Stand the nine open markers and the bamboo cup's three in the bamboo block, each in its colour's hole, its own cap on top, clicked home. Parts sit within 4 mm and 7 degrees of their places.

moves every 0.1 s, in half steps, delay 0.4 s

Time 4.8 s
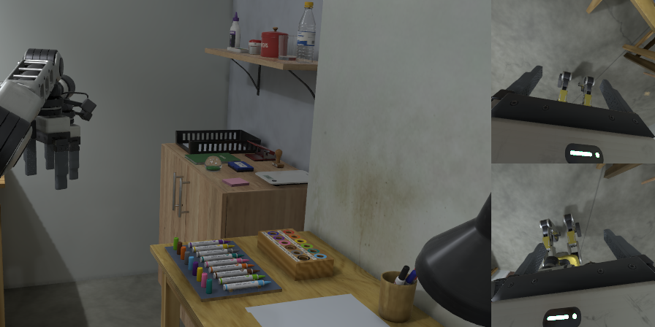C514 R410585527500600501570501429110e414550457 L390606620500600500570500429110e319564615

hold
R500496500 L500498500
R500488500e500488500 L500488500e500488500
R500478500e500476500 L500476500e500476500
R500468500e500466500 L500466500e500466500
R500458500e500460500 L500460500e500460500
R500448500e498456501 L500450500e501456498
R500450500e498456501 L500450500e501456498
R500458500e500458500 L500456500e500458500
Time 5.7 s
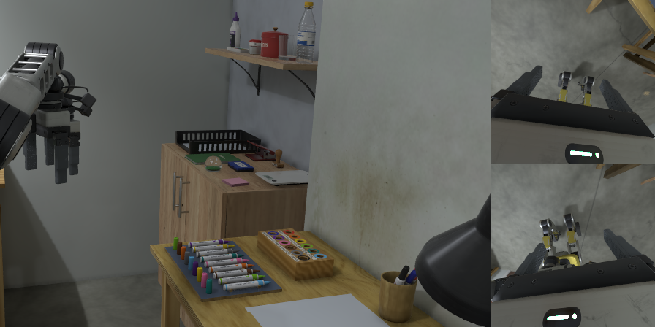C514 R410579527500600501570501429110e414545457 L390600620500600500570500429110e319560615

R500458500e500458500 L500458500e500458500
R500460500e500460500 L500460500e500460500
R500460500e500460500 L500460500e500460500
R500458500e500458500 L500458500e500460500
R500460500e500458500 L500460500e500458500
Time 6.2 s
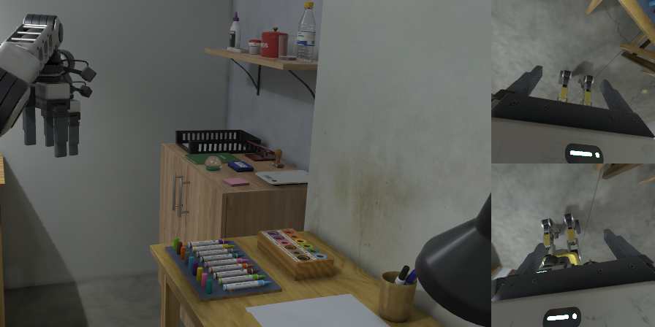C514 R410567527500600501570501429110e414533458 L390589620500600500570500429110e319548615

R500460500e500458500 L500460500e500458500
R500460500e500458500 L500460500e500458500
R500458500e500458500 L500458500e500458500
R500458500e500458500 L500458500e500458500
R500458500e500458500 L500460500e500458500
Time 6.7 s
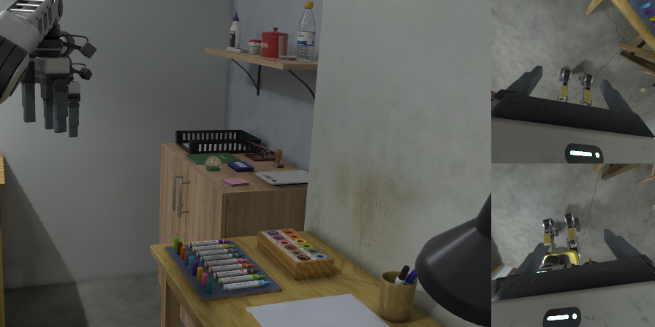C514 R410556527500600501570501429110e414522458 L390577620500600500570500429110e319536615

R500458500e500458500 L500458500e500458500
R500458500e500458500 L500458500e500458500
R500458500e500458500 L500458500e500458500
R500464500e502460499 L500464500e499460502
R500472500e503462497 L500472500e497462505
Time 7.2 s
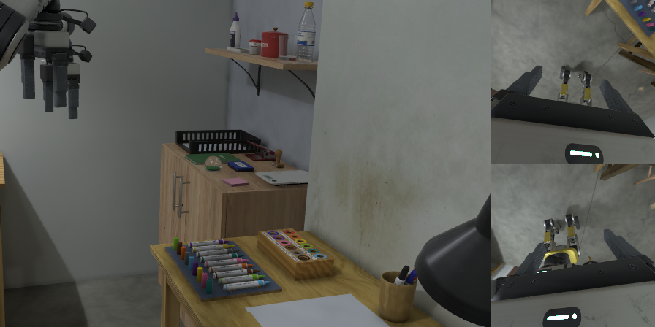C514 R410544527500600501570501429110e414511458 L390566620500600500570500429110e319525615

R500484500e504476499 L500484500e499476502
hold
hold
hold
hold
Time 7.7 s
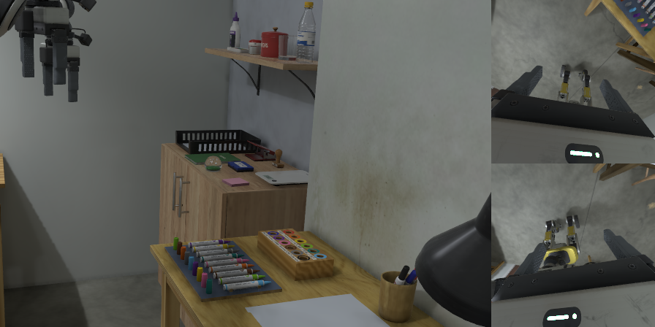C514 R410536527500600501570501429110e414501457 L390557620500600500570500429110e319515615

hold
B502500498
B509500489
B522500474
L504502501 B536499458
R507502502 L507502502 B547497445
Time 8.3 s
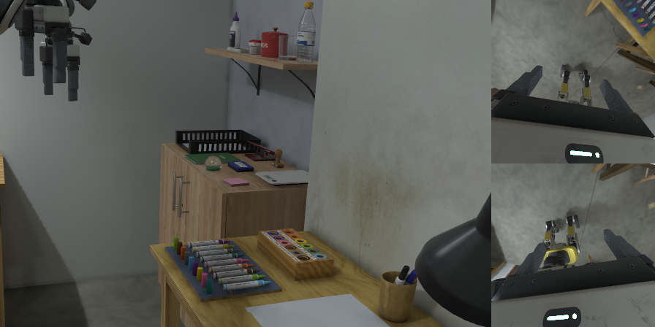C514 R410536527500600501570501428110e414501457 L390557620500600500570500429110e319515615

L506502500 B554497436
B557496431
B557496431
B554497436
B547498445
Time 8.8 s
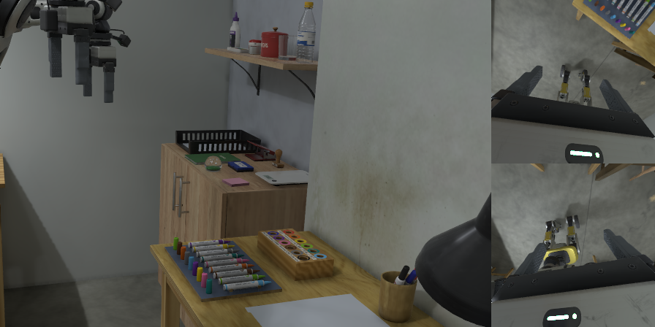C514 R429536525500600501555501416110e420501456 L428557620500600500555500417110e352515628

B536498456
R496498499 B523499471
L496496499 B510500488
R494498502 L494496502 B505500504
L495498504 B510500519
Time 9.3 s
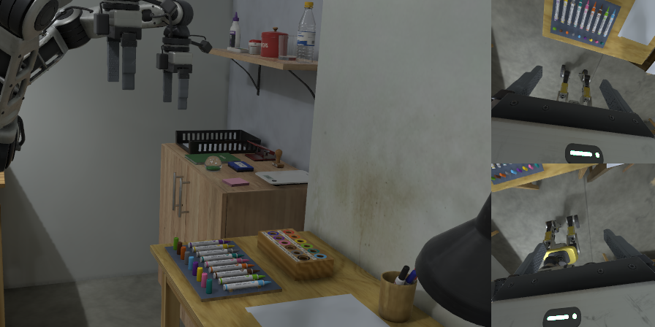C514 R449536519500600501537501407110e426501453 L467558613500600500538500407110e399515636

B521501532
R507502504 L506504505 B530501545
B538502555
L499500502 B543502563
B547503569
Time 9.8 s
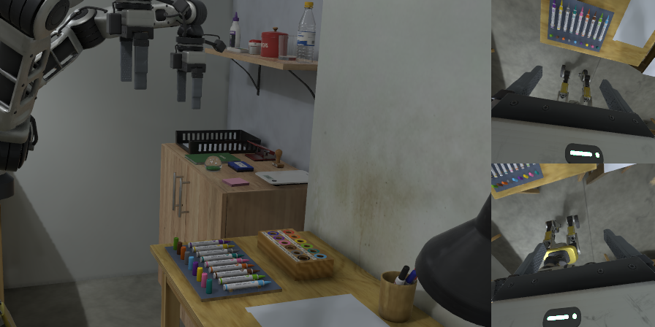C514 R457536526500600501542501409110e435501458 L470557621500600500542500409110e402515639

B549503573
B549503574
R499500502 L498500501 B547503572
B544503567
B539503560
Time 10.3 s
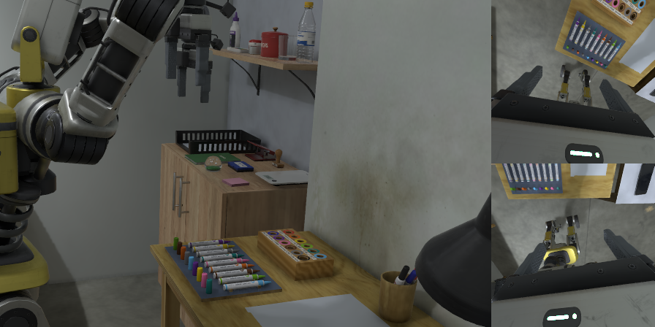C514 R479536561500600501563501422110e473501488 L468557656500600500563500423110e397515656

B533502550
B525501538
B516500525
R500498494 L501498496 B507500512
hold
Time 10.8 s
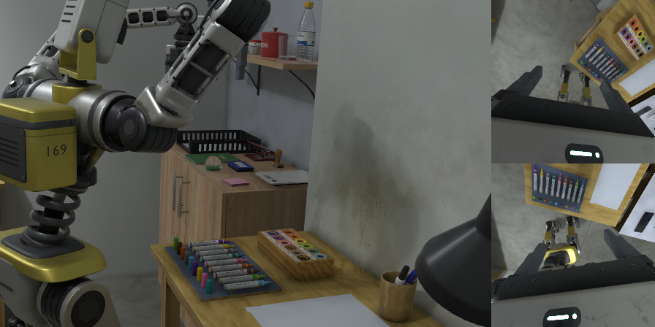C514 R490536596500600500579500439110e502501525 L458557686500600500579500439110e388515670

L501498498
L502500499
hold
hold
hold
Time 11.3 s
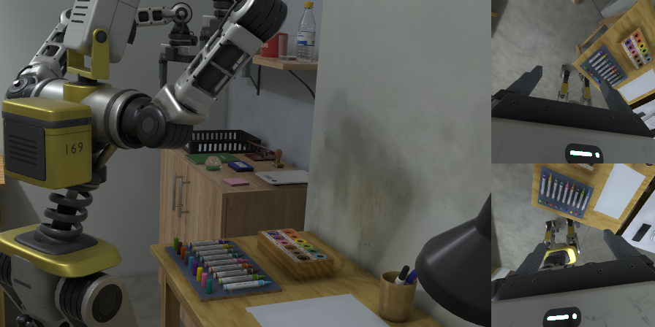C514 R491536600500600501581501441110e507501533 L456557689500600500581500442110e386515673

R500510500499514511460
R500522500498530521460
R502536499496546535460
R502542501495560545460
R504546505492572555474
R505546509488576558500
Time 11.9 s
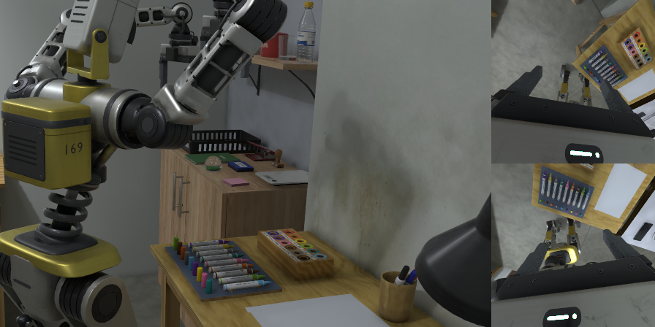C514 R491538601492600500574506433070e509502532 L456557689500600500581500442110e387515673

R506544513487576559500
R507540517482574558500
R510538520481574560500
R513538523479574561500
R516538526477570561500
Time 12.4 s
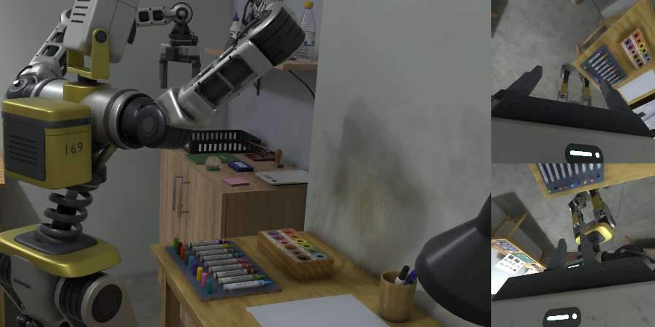C514 R492550602448584513509521403026e518516524 L456557689500600500581500442110e387515673

R519538528475568562500
R519536528476560558500
R519534528477552553500e506572471
R521532527478550551500e499560475
R521532527478548551500e491520478
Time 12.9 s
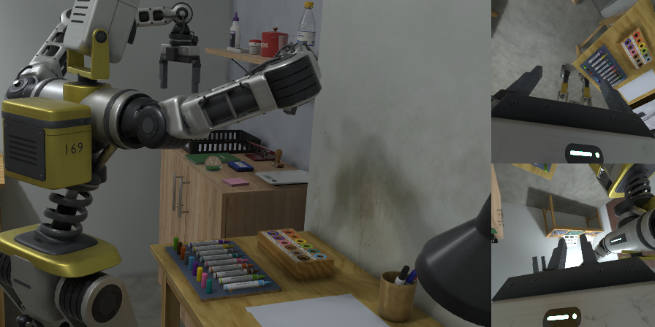C514 R496561609426551544442486420026e525536514 L456557689500600500581500442110e387515673

R521534529478546551500e490488486
R528542531475550556500e492484494
R533550534472554565500e497500497
R536554537469556570500
R536560537468556573500
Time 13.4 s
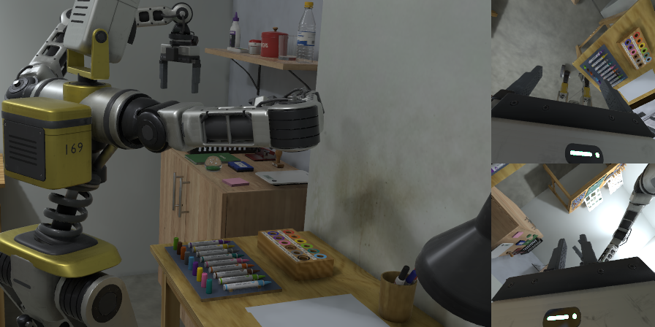C514 R502570616434527570432440458026e524546508 L456557689500600500581500442110e387515673

R536564535465556571500
R535568531465554571500
R528560525468546560500
R520546517476532545500
R514536512481526535500
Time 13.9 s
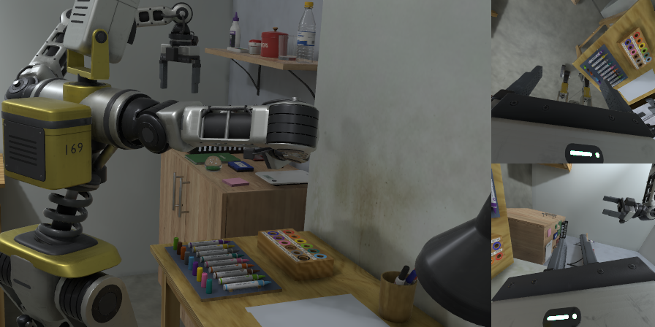C514 R510583625460515591472404503026e525552508 L456557689500600500581500442110e387515673

R516536510481524533500
R513534509482522531500
R511530509483520528500
R507530508483518526500
R506530506482516524500e506514513
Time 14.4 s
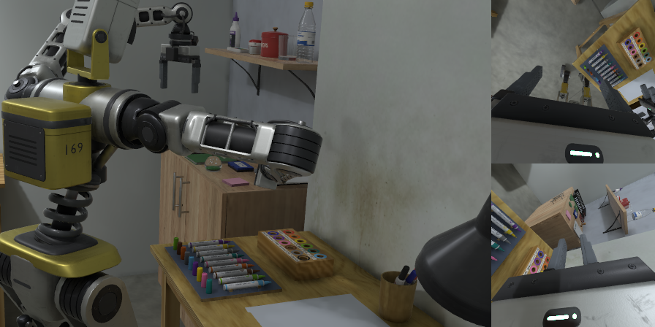C514 R516597630484524596525407527026e526561509 L456557689500600500581500442110e387515673

R506530505482516524500e506510513
R506532505482520529500
R506550505471530542500
R505570503457542559500
R501576498449546566500
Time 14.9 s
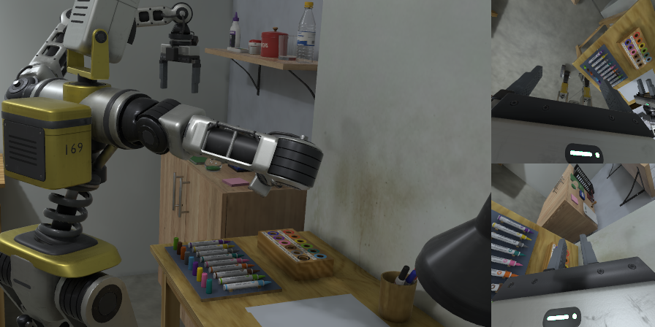C514 R519607632494537593555424534026e527566512 L456557689500600500581500442110e387515673

R495574491447548564500
R487568485443550561500
R482564481441552560500
R476558476440552556500
R470554471436552551500e504532561
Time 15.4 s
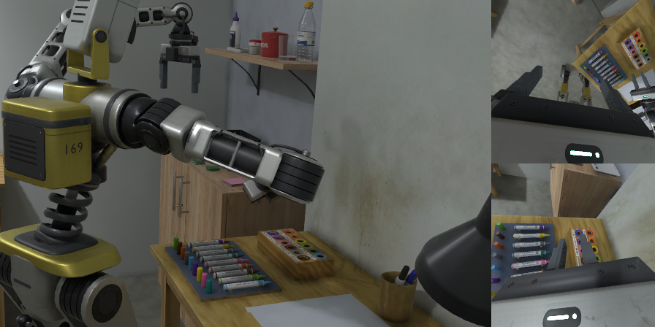C514 R519624632498568573594477524026e529578521 L456557689500600500581500442110e387515673

R467550466435554547500
R464548463431556542500
R463546461430556538500
R464546463430558532500
R470546470432558525500e491522553
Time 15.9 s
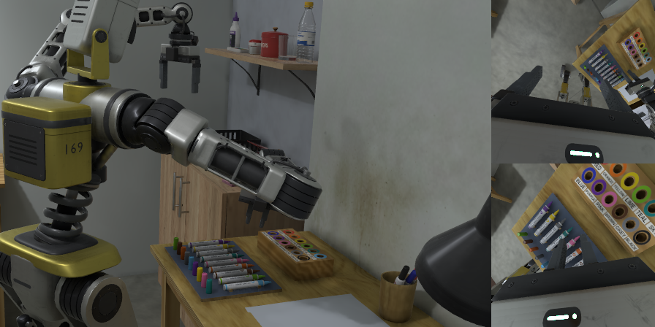C514 R513638626483592535594526478026e530588537 L456557689500600500581500442110e387515673

R478544475438556517500e489518547
R489538485452546508500e490516535
R495532491466534504500
R499518496482518501500
hold
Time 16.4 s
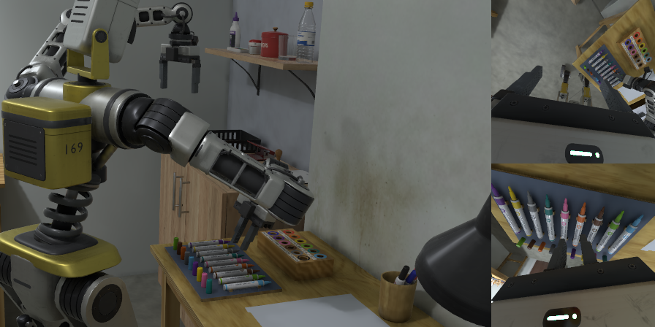C514 R504651617459591491556517419026e528595551 L456557689500600500581500442110e387515673

hold
hold
hold
hold
hold
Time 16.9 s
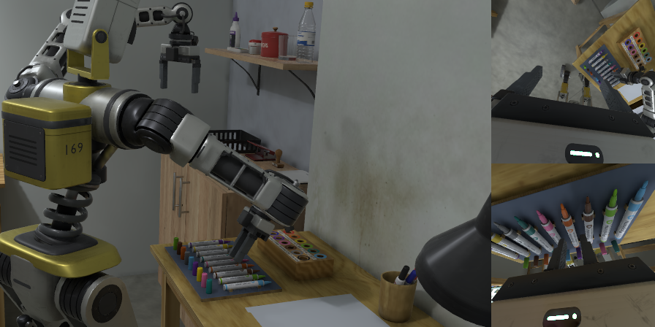C514 R502656615453586481538500407026e527597555 L456557689500600500581500442110e387515673

R502516501
R502532501
R502534501
R501526504
R501514502
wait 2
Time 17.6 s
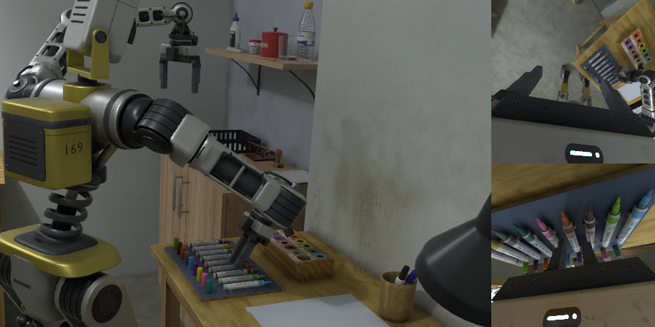C514 R503661616453586481538500407026e526599555 L456557689500600500581500442110e387515673

R500500500500500500474
hold
hold
hold
hold
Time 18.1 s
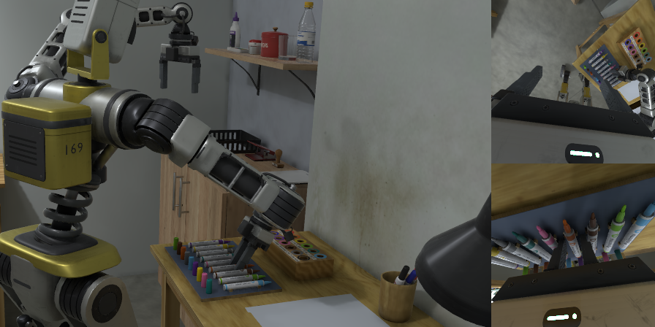C514 R503663616453586481538500407014e525600556 L456557689500600500581500442110e387515673

hold
R500482500501500498500
R506464505503500495500
R525452520507500483500
R543448539513500469500
R558448553518500457500
R567450561522500447500
R567454563524500442500
